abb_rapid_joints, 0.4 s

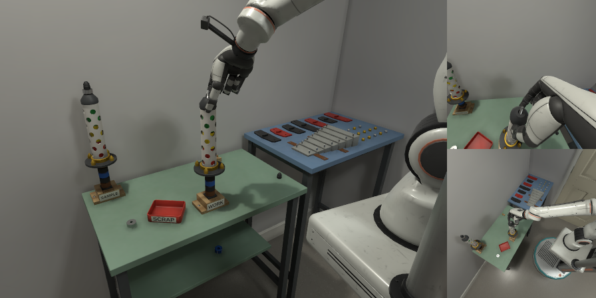R joints -30 -3 120 -41 31 73, 576 273 1087, 12 36 -92, 95 -32 0, 28, tips 20 33 176, 21 100 178, 9 64 89, -15 61 79, -31 59 72. Torso joints 526. Base. Camera -230 553 1330, 84 -34 -42, -38 -93 0
MoveAbsJ [-29.9,-2.8,119.5,-40.6,31.0,72.8], vmax, fine, tool0;
g_MoveTo 27.6;
Set_thumb [19.8,32.8,176.2];
Set_index [21.1,99.7,177.9];
Set_middle [8.9,63.6,88.9];
Set_ring [-14.6,60.8,79.3];
Set_little [-31.1,59.2,72.3];
Set_torso [525.6];
Set_base [0.0,0.0,0.0];

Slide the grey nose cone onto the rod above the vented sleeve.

MoveAbsJ [-30.0,-2.5,119.9,-41.7,30.4,74.3], vmax, fine, tool0;
g_MoveTo 30.9;
Set_thumb [19.6,29.7,176.1];
Set_index [20.7,102.5,177.9];
Set_middle [8.9,63.7,88.8];
Set_ring [-14.6,60.6,79.3];
Set_little [-30.3,58.9,73.0];
Set_base [-0.1,0.0,0.0];
